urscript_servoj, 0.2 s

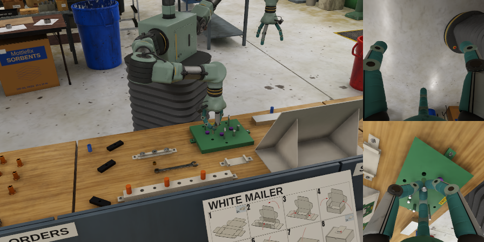R joints 104 59 -112 117 -116 93 72, 428 -305 86, -1 0 -100, -72 70 0, 5, tips 0 -9 146, 10 6 146, -10 5 146. L joints -10 121 5 106 -89 92 -100, 375 476 234, 0 0 -100, 0 -100 0, 142, tips 0 82 147, 71 -41 147, -71 -41 147. Torso joints 367. Base. Camera 916 -1309 788, -46 72 -52, 85 52 -3
servoj([1.8092, 1.0265, -1.9501, 2.0336, -2.0215, 1.6282, 1.2642]) # right
rq_move(245) # right
set_thumb([0.000, -0.009, 0.146]) # right
set_index([0.010, 0.006, 0.146]) # right
set_middle([-0.010, 0.005, 0.146]) # right
servoj([-0.1694, 2.1035, 0.0909, 1.8514, -1.5597, 1.6003, -1.7516]) # left
rq_move(0) # left
set_thumb([0.000, 0.082, 0.147]) # left
set_index([0.071, -0.041, 0.147]) # left
set_middle([-0.071, -0.041, 0.147]) # left
set_torso([0.367])
set_base([0.000, 0.000, 0.0000])

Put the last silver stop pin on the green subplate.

servoj([1.7568, 1.0256, -1.9542, 2.0305, -2.0500, 1.5831, 1.2903]) # right
rq_move(238) # right
set_thumb([0.000, 0.008, 0.135]) # right
set_index([-0.013, -0.007, 0.129]) # right
set_middle([0.014, -0.006, 0.129]) # right
set_base([0.000, 0.000, 0.0002])
